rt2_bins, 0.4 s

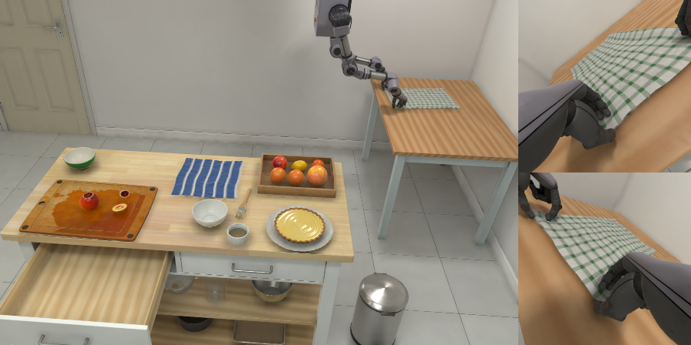R 518 -101 16, -5 14 -99, 87 49 3, 26, tips 15 27 125, 22 64 125, 5 72 124, -11 40 66, -27 38 59. L 503 166 15, 3 -6 -100, -99 11 -3, 23, tips 15 -27 124, 22 -64 125, 5 -67 125, -11 -40 66, -27 -38 60. Base. Camera -359 -2943 1452, -2 81 -58, 100 4 2

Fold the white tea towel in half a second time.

0 128 128 128 128 128 128 216 128 132 128 128 123 128 128 129 129 128 128 128 128 128 128 128 128 127 128 128 128 222 128 124 128 127 133 128 128 129 128 128 128 128 128 128 128 128 128 128
